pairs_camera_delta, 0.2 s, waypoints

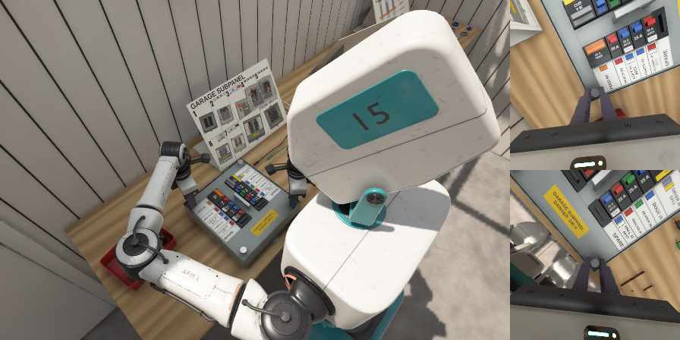R 130 104 996, 2 60 80, -1 -80 60, 20. L -223 109 998, 1 61 79, 52 67 -52, 20. Base. Camera 946, -1 -60 -80

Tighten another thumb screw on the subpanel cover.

R: position x=+2 y=+1 z=-1 rotation rx=+0.5 ry=+17.9 rz=+23.7 grip=-5 | L: position x=+0 y=+0 z=+0 rotation rx=+0.4 ry=+17.8 rz=+23.5 grip=-6 | base forward=+0 left=+0 turn_left=+0.0
